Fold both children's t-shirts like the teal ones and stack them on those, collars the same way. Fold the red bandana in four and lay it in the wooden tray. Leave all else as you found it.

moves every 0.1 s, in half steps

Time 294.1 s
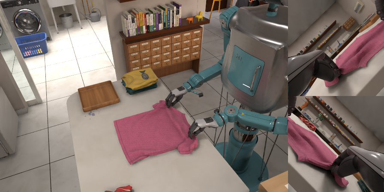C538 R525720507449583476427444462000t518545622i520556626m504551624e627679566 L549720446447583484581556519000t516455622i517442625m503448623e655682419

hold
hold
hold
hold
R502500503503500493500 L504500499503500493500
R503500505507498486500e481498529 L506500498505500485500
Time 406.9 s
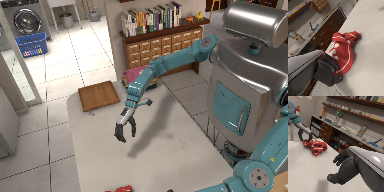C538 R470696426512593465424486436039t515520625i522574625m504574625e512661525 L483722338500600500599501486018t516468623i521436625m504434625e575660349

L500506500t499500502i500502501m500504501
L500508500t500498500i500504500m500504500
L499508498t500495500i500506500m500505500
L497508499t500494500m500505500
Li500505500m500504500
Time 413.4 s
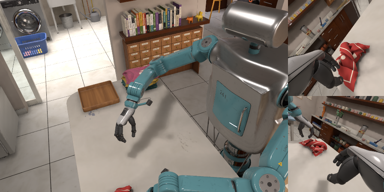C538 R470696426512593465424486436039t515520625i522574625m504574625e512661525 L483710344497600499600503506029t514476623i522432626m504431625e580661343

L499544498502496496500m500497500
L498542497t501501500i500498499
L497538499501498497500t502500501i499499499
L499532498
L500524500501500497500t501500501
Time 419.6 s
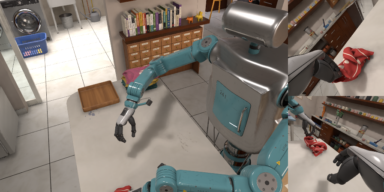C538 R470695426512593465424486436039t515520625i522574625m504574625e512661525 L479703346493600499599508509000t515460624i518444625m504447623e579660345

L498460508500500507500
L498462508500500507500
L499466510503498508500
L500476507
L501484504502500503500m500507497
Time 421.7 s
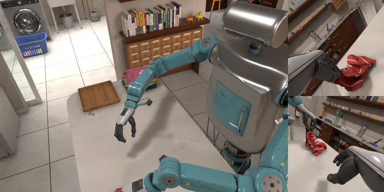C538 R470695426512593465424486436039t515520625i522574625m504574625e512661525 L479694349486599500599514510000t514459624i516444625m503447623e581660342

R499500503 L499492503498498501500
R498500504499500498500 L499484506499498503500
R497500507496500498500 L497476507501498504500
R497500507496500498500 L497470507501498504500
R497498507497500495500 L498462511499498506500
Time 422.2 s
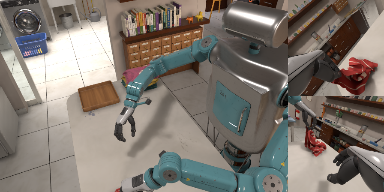C538 R470695427514592464424486436039t515520625i522574625m504574625e512661526 L478688350483599500598517511000t514459624i516444625m503447623e580659342

R497498509496500493500 L499456513499496506500e499486491
R495498510494500494500 L497448514500496507500
R494500513494500494500 L498442516499496510500
R494498513493500493500 L498438516499496510500
R494500513492500491500 L498438516499496510500
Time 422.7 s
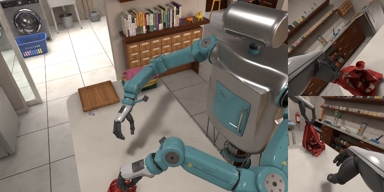C538 R469695430520589459423488437039t515520625i522574625m504574625e513660529 L477674354476597498596524515000t514459624i516444625m503447623e580655340

R495500510492500491500 L498436518499496510500
R495500510492502491500 L498436518499496510500
R495498510493502493500 L498436518499496510500
R495498510492502491500 L499438517499496510500
R495498508492500491500 L500438519499496510500
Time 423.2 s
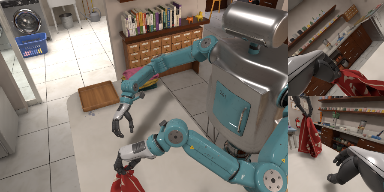C538 R468694432526584452422489439039t515520625i522574625m504574625e514660531 L477657359467594496593533518000t514459624i516444625m503447624e577651341

R495500508492500491500 L500438519499496510500
R495500508492500491500 L502436518498496511500
R495500508492502491500 L505438518498496511500e491478501
R497498507492502491500 L508438519499496510500e491476501
R494498506491502489500 L509440521499496510500e491476501
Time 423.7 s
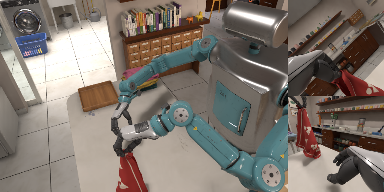C538 R467694434532577446420491440039t515520625i522574625m504574625e515661532 L477640363458591494588542521000t514459624i516444625m503447624e574646341

R493500507489502490500 L510440520499496510500
R493500504489502490500 L511442521499498510500
R492500503491502489500 L513440520499498513500
R494500502491500489500 L515444519499496513500
R494500502492500491500 L514450517499496510500
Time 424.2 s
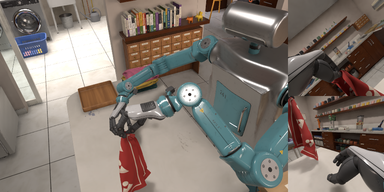C538 R465693435539569439419494442039t515520625i522574625m504574625e516663531 L480625369449586491582552523000t514459624i516444625m503447624e572641342

R495500503493502493500 L511456517500498507500
R496500501494502494500 L510462515499498506500
R496500501494502494500 L509468511499498506500
R496500501495500496500 L507478507499500506500
R498500501496500498500 L504484507501500504500
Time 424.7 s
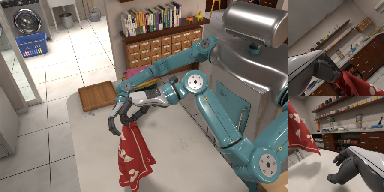C538 R464693435541564435418495443039t515520625i522574625m504574625e516665530 L482616372445583490579556523000t514459624i516444625m503447624e570637343

R500500500 L502490503
hold
hold
L500502500
hold
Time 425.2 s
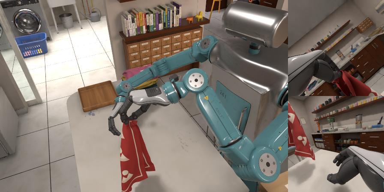C538 R464693435541563434418494443039t515520625i522574625m504574625e517665530 L482616372444582490579556524000t514459624i516444625m503447624e569637344

hold
hold
R500498500 L500496500
R500486500e506496494 L503486501498500501500e499496510
R500468500e511488488 L503468501e497490521
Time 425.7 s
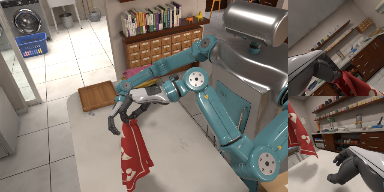C538 R464691435541563434418494443039t515520625i522574625m504574625e517665529 L483613372444582490579557523000t514459624i516444625m503447624e569636344

R501454502e513480484 L504452502e496478527
R503446501e512474485 L503446501e494468528
R500450500e510470486 L500450500e498466523
R499458498e510470486 L497460499e500468519
R500464500e510470486 L499464498e504470517
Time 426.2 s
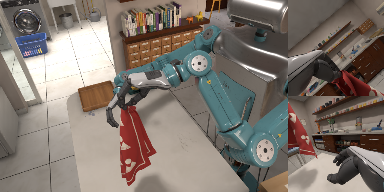C538 R464678435541563434418494443039t515520625i522574625m504574625e520658525 L483601372444582490579557523000t514459624i516444625m503447624e568629351

R500462500e510468486 L500460500e502470518
R500458500e510466486 L500458500e502468518
R500460500e509468485 L498460501e500468519
R500466500e511470483 L497466499e501474521
R500480500e511476481 L499478498e503484519
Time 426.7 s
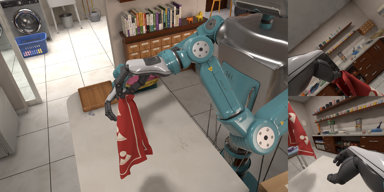C538 R464668435541563434418494443039t515520625i522574625m504574625e522650522 L483591372444582490579557523000t514459624i516444625m503447624e569621355

Re509490485 L499492498e501496516
hold
hold
hold
hold
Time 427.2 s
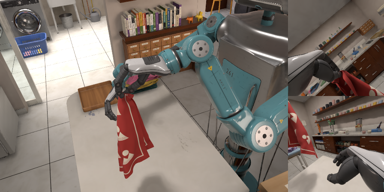C538 R464668435541563434418494443039t515520625i522574625m504574625e524648520 L482591372444582490579557523000t514459624i516444625m503447624e569620357

R500498500
L500500500
hold
B498498499
B490492496
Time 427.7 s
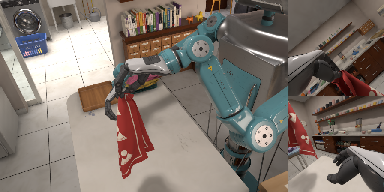C538 R464668436541563434418495443039t515520625i522574625m504574625e524648520 L482591373444582490579557523000t514459624i516444625m503447624e569620358

B479482492
L504496509500500500500 B469473488
B461467485
B457463483
B456462483
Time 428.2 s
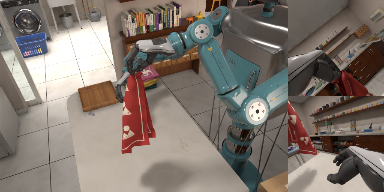C538 R474668467538563432415494448039t515520625i522574625m504574625e536648545 L489591404444582493580557519000t514459624i516444625m503447624e574620381

B459465484
B465470486
L499500496 B474477489
B484486493
hold
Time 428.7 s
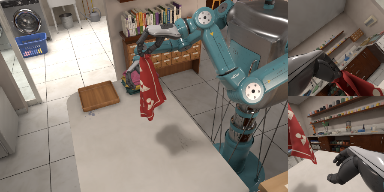C538 R483668492535563430413494451039t515520625i522574625m504574625e550648570 L496590428443582495581557516000t515459624i516444625m503447624e580620404

hold
hold
hold
hold
hold
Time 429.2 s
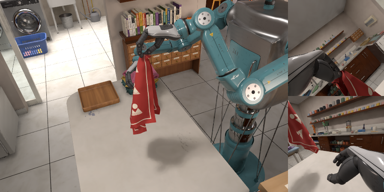C538 R483668491535563431413494451039t515520625i522574625m504574625e550648569 L495590427443582495581557516000t515459624i516444625m503447624e580620404

hold
hold
hold
hold
hold
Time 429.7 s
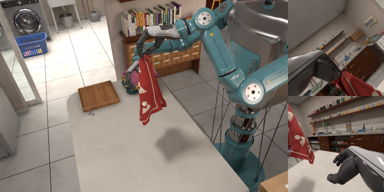C538 R483668491535563431413494451039t515520625i522574625m504574625e550648569 L495591427443582495581557516000t515459624i516444625m503447624e580620404

hold
hold
hold
hold
hold
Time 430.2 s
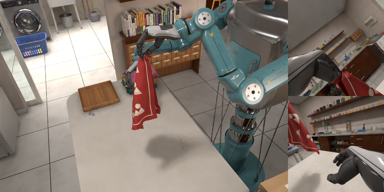C538 R483668491535563431413494451039t515520625i522574625m504574625e550648569 L495591427443582495581557516000t515459624i516444625m503447624e580620404

hold
hold
hold
hold
hold
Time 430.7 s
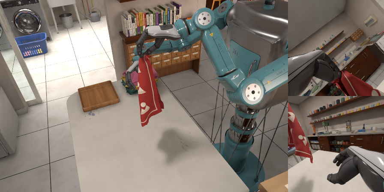C538 R483668491535563431413494451039t515520625i522574625m504574625e550648569 L495591427443582495581557516000t515459624i516444625m503447624e580620404

hold
hold
hold
hold
hold
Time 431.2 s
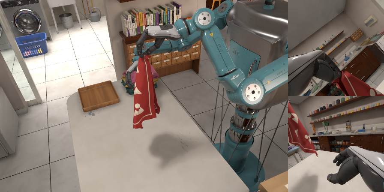C538 R483668491535563431413494451039t515520625i522574625m504574625e550648569 L495591427443582495581557516000t515459624i516444625m503447624e580620404

hold
hold
hold
hold
hold
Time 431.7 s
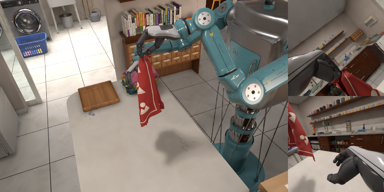C538 R483668491535563431413494451039t515520625i522574625m504574625e550648569 L495591427443582495581557516000t515459624i516444625m503447624e580620404

hold
hold
hold
hold
hold
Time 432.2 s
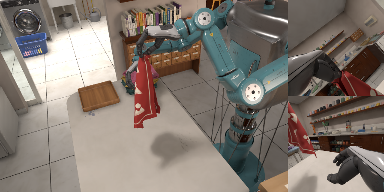C538 R483668491535563431413494451039t515520625i522574625m504574625e550648569 L495591427443582495581557516000t515459624i516444625m503447624e580620404

hold
hold
hold
hold
hold
